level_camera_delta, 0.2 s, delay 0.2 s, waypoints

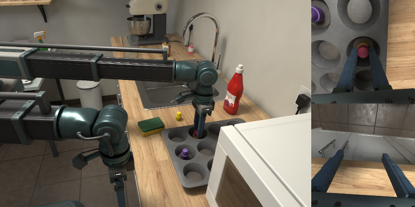R -93 519 347, 0 100 0, -23 0 97, 80. L 160 519 602, 0 100 0, -23 0 97, 23. Camera 559, 0 55 84, 100 0 0

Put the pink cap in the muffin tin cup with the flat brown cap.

R500500500500500500500 L500500500500500500505
